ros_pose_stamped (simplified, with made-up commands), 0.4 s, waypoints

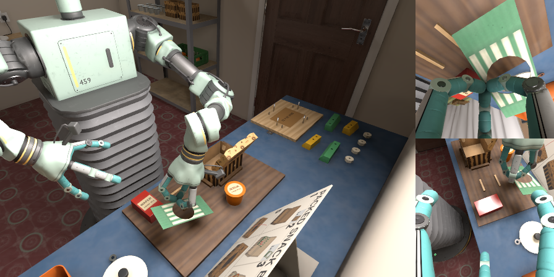R 395 -150 201, 18 68 -71, 74 -57 -35, 142, tips 0 -82 147, 71 41 147, -71 41 147. L 523 -17 96, -9 -34 -94, 99 -9 -6, 2, tips 0 11 132, 6 -4 133, -7 -4 133. Base. Camera 922 -250 657, -60 53 -60, 67 75 -1
right_pose: {position: {x: 0.3954, y: -0.1499, z: 0.2012}, orientation: {x: -0.854, y: -0.353, z: -0.232, w: 0.303}}
right_gripper: {position: 0.1421}
right_thumb: {thumb_x: 0.0000, thumb_y: -0.0818, thumb_z: 0.1467}
right_index: {index_x: 0.0707, index_y: 0.0408, index_z: 0.1467}
right_middle: {middle_x: -0.0707, middle_y: 0.0408, middle_z: 0.1467}
left_pose: {position: {x: 0.5231, y: -0.0168, z: 0.0961}, orientation: {x: 0.723, y: 0.667, z: -0.150, w: 0.094}}
left_gripper: {position: 0.0019}
left_thumb: {thumb_x: 0.0000, thumb_y: 0.0112, thumb_z: 0.1325}
left_index: {index_x: 0.0063, index_y: -0.0037, index_z: 0.1326}
left_middle: {middle_x: -0.0073, middle_y: -0.0043, middle_z: 0.1326}
base: {forward: 0.0000, left: 0.0000, turn_left: 0.000}

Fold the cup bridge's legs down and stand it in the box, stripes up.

right_pose: {position: {x: 0.3955, y: -0.1500, z: 0.2011}, orientation: {x: -0.854, y: -0.353, z: -0.232, w: 0.303}}
left_pose: {position: {x: 0.4898, y: -0.0017, z: 0.1388}, orientation: {x: 0.439, y: 0.853, z: -0.275, w: 0.058}}
left_gripper: {position: 0.0000}
left_thumb: {thumb_x: 0.0000, thumb_y: 0.0074, thumb_z: 0.1299}
left_index: {index_x: 0.0013, index_y: -0.0004, index_z: 0.1291}
left_middle: {middle_x: -0.0031, middle_y: -0.0019, middle_z: 0.1296}
base: {forward: -0.0001, left: 0.0000, turn_left: 0.000}
